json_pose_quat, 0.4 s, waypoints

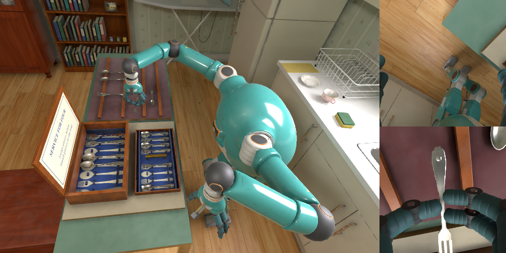R 551 -229 62, -7 1 -100, -99 14 7, 1, tips 0 -10 129, 12 8 131, -12 8 130. L 319 440 186, -1 0 -100, 57 -82 -1, 126, tips 0 75 145, 12 -74 147, -12 -74 147. Base. Camera 485 718 914, -17 -66 -73, -98 14 10
{"right": {"position": [0.551, -0.229, 0.062], "rotation": [0.020, 0.657, -0.753, -0.027], "gripper": 0.001, "thumb": [0.000, -0.010, 0.129], "index": [0.012, 0.008, 0.131], "middle": [-0.012, 0.008, 0.130]}, "left": {"position": [0.319, 0.440, 0.186], "rotation": [0.002, -0.954, -0.300, 0.005], "gripper": 0.126, "thumb": [0.000, 0.075, 0.145], "index": [0.012, -0.074, 0.147], "middle": [-0.012, -0.074, 0.147]}, "base": [0.000, 0.000, 0.000]}

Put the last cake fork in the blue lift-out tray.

{"right": {"position": [0.528, -0.132, 0.071], "rotation": [0.013, 0.518, -0.855, -0.028], "gripper": 0.000, "thumb": [0.000, -0.004, 0.126], "index": [0.012, 0.003, 0.129], "middle": [-0.012, 0.004, 0.128]}}
